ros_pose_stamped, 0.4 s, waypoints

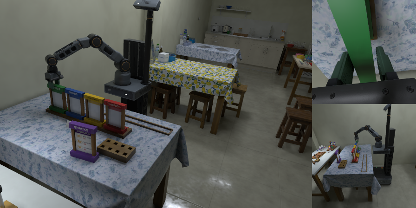R 545 -271 217, 0 0 -100, 100 1 0, 44. Base. Camera 1617 1017 839, -83 -36 -42, -43 90 8
pose: {position: {x: 0.5454, y: -0.2711, z: 0.2173}, orientation: {x: -0.703, y: -0.711, z: 0.002, w: 0.001}}
gripper: {position: 0.0436}
base: {forward: 0.0000, left: 0.0000, turn_left: 0.000}

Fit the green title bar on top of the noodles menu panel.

pose: {position: {x: 0.5455, y: -0.2711, z: 0.2664}, orientation: {x: -0.703, y: -0.711, z: 0.002, w: 0.001}}
gripper: {position: 0.0696}
